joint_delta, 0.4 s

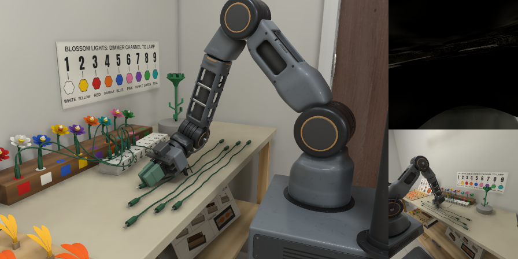R joints 11 34 126 91 60 22, 471 86 22, 35 81 -47, -92 39 0, 10. Torso joints 391. Base. Camera 51 790 366, 37 -89 -25, -92 -38 0

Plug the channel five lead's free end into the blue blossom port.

R486448447371488636490 B500500500
